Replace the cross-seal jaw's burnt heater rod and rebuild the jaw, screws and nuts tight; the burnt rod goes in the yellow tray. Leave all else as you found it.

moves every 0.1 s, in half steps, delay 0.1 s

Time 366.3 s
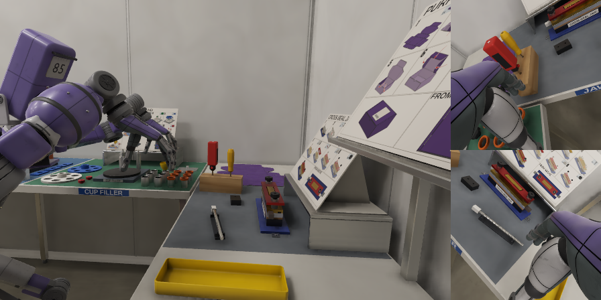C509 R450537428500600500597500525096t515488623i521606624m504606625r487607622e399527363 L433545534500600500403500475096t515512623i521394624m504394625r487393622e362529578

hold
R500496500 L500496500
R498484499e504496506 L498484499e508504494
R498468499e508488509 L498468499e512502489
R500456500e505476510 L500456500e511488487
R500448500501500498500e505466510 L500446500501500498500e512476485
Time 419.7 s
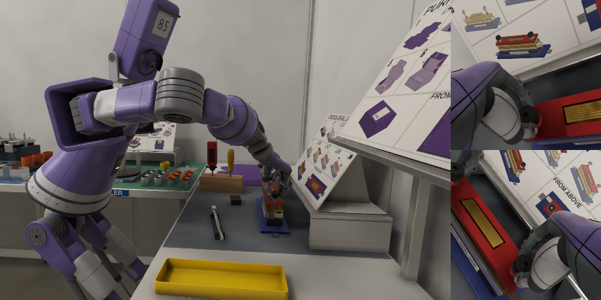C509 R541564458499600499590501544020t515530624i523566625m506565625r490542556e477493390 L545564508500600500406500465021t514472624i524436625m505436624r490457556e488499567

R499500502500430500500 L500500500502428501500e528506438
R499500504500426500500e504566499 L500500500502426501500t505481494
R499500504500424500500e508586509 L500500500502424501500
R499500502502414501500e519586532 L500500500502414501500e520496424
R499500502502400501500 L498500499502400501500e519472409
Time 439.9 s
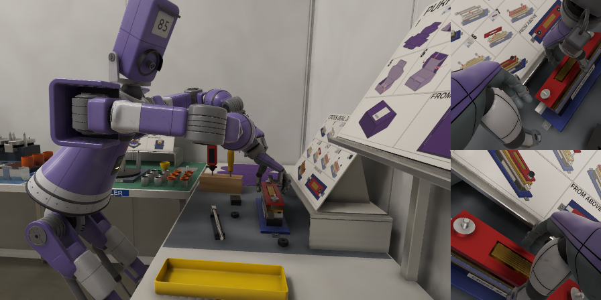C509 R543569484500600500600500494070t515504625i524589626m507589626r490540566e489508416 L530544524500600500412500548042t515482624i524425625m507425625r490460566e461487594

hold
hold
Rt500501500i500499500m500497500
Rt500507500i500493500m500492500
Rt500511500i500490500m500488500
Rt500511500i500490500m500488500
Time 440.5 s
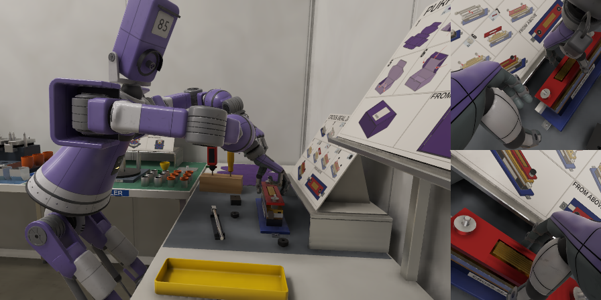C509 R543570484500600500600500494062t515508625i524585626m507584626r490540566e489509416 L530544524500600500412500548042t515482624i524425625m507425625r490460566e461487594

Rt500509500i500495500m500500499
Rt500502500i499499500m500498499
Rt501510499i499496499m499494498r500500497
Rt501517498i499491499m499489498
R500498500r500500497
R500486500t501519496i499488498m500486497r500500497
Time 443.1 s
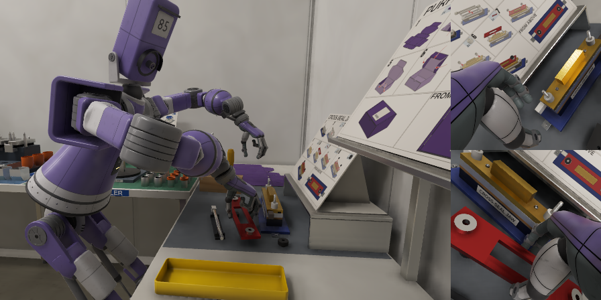C509 R515581455498600508598501520050t515513624i523579625m506579626r490543556e467515377 L530544524500600500412500548042t515482624i524425625m507425625r490460566e461487594

hold
hold
R501510503498500499500
R501524503496498499500
R501530503494498498500
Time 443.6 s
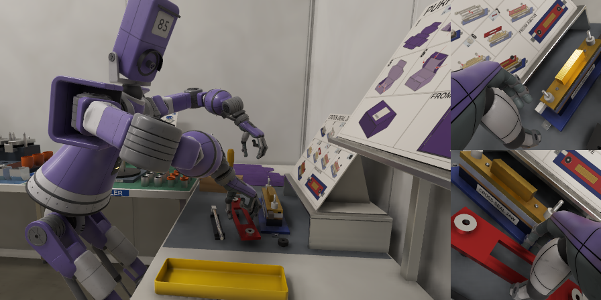C509 R515582455498600508598501519050t515513624i523579625m506579626r490543556e467515377 L530544524500600500412500548042t515482624i524425625m507425625r490460566e461487594

R501528503t500516498i500493499m500492498
R499518502t500505500i500498500m500497500
Rt500499500i500501500m500501500
Rt500499500i500501500m500501500
R500500500498500499500t500499500i500502500m500502500
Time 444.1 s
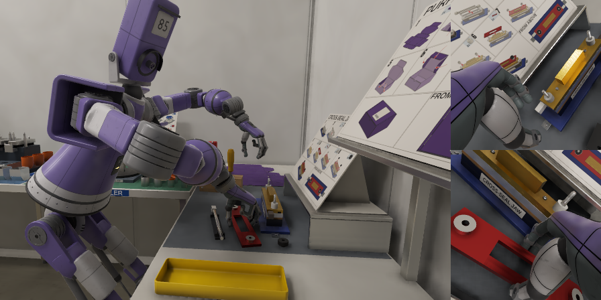C509 R515588456499600505598500520053t515512624i524580625m506580626r490543556e468518379 L530545524500600500412500548042t515482624i524425625m507425625r490460566e461487594

Rt500498500i500502500m500502500
Rt500495500i500506500m500506500r500499501
Rt500492500i500508500m500508500r500499505
Rt500494500r500499505
Rt500497500r500499505
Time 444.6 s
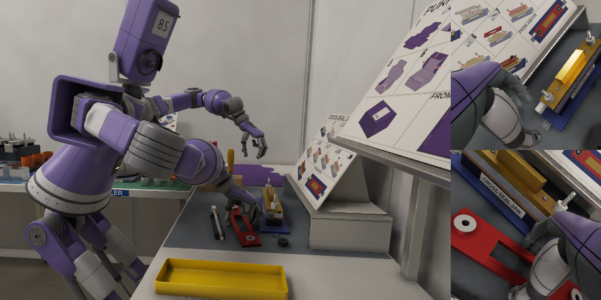C509 R515588456499600504598500520064t515507624i524586625m506586626r490542558e468518379 L530545524500600500412500548042t515482624i524425625m507425625r490460566e461487594

R500498500r500499505
R498486499r500499504
R500470500r500499503
R500458500
R500452500t501501500r500500501e500470494
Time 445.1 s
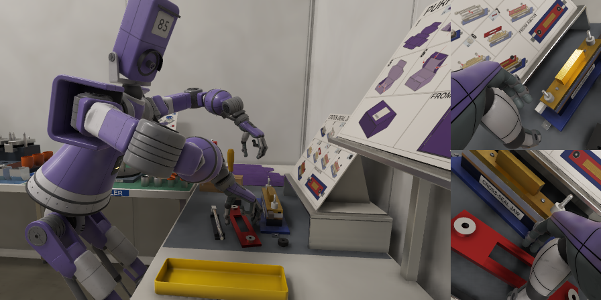C509 R515585456499600504598500520070t514504624i524589625m506589626r490540565e468517379 L530545524500600500412500548042t515482624i524425625m507425625r490460566e461487594

R500458500e500472494
R500466500e500476494
hold
R500494500
hold
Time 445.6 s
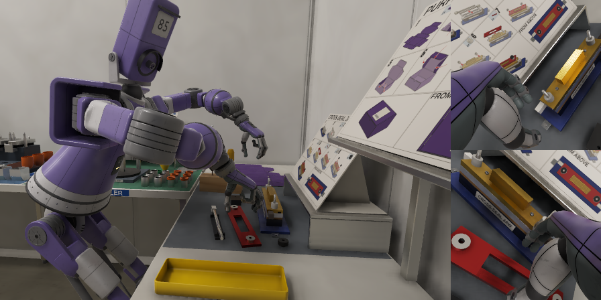C509 R515576456499600505598500520070t515504624i524589625m506589626r490540566e468511378 L530545524500600500412500548042t515482624i524425625m507425625r490460566e461487594

hold
hold
B499497500
B498493500
B496488500
B494483500
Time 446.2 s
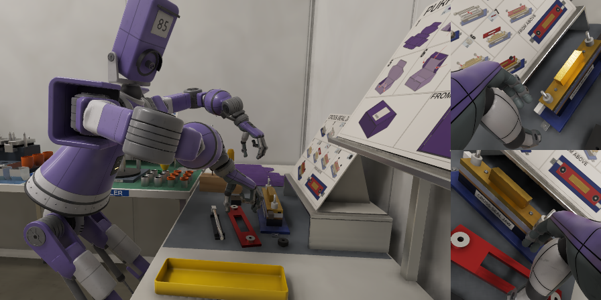C509 R515575455499600504598500520070t515504624i524589625m506589626r490540566e468511377 L529545523500600500412500548042t515482624i524425625m507425625r490460566e461487592

B492477500
B491473500
B490469500
B490467500
B489464500
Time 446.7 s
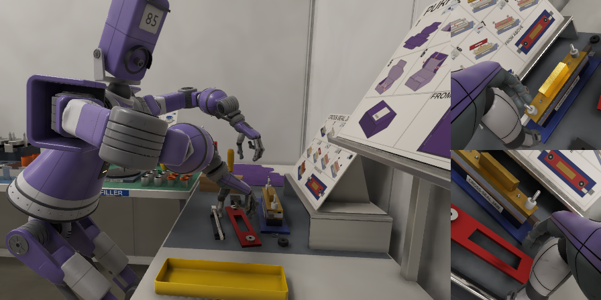C509 R509576441499600504598500520070t515504624i524589625m506589626r490540566e463511365 L524545509500600500412500548042t515482624i524425625m507425625r490460566e456487581

B488463500
B487461500
B487462500
B488461500
B488463500
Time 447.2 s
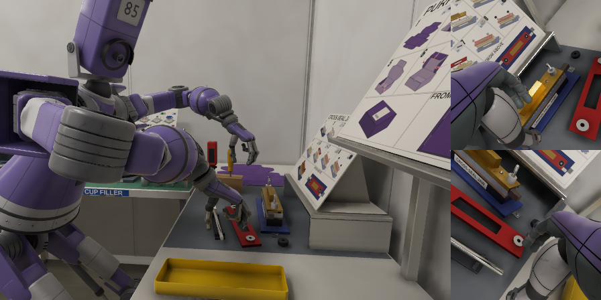C509 R501575422499600504598500520070t515504624i524589625m506589626r490540566e455511346 L516544490500600500412500548042t515482624i524425625m507425625r490460566e448487562

B489465500
B490468500
B491472500
B492475500
B493480500
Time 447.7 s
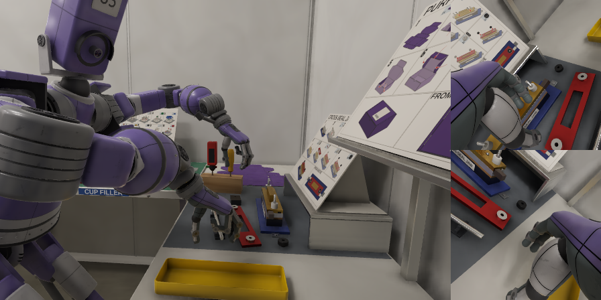C509 R495576405499600505598500520070t515504624i524589625m506589626r490540566e448511329 L509544474500600501412500548042t515482624i524425625m507425625r490460566e442487545

B495485500
B497490500
B498495500
hold
hold
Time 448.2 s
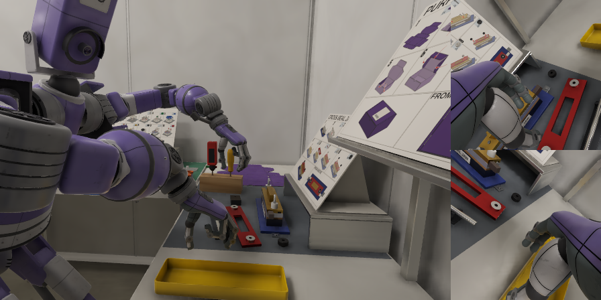C509 R493576400499600505598500520070t515504624i524589625m506589626r490540566e446511322 L507544468500600501412500548042t515482624i524425625m507425625r490460566e439487538

hold
hold
hold
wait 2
L496488518500488500500t500504500i500495500m500496500
L492474535500474500500t500508500i500492500m500492500e478514516
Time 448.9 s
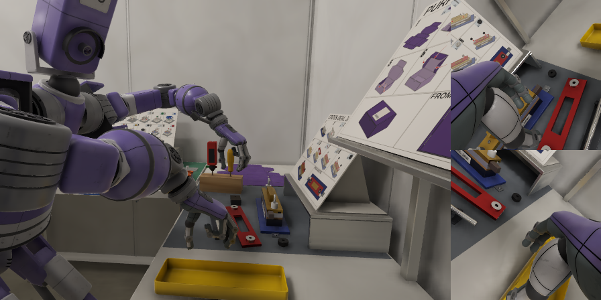C509 R493575400499600504598500520070t515504624i524589625m506589626r490540566e445511322 L507545468500600500412500548042t515482624i524425625m507425625r490460566e439487538

L489464545500466500500
L488462549500462500500
L488462547500462500500
L488462549500464500500e477506511
L489466551502464501500e479508512
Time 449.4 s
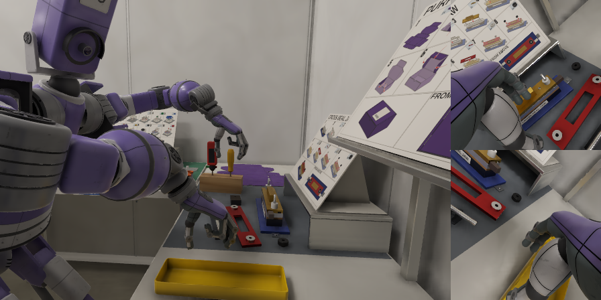C509 R493575400499600504598500520070t515504624i524589625m506589626r490540566e445511322 L505536479500600500402500521058t515490624i524417625m507417625r490460566e432489542

L489468551502462501500e482508511
L487472550500462500500e482508509
L486476552500462500500e482510509
L487478555502464501500
L487482555502464501500
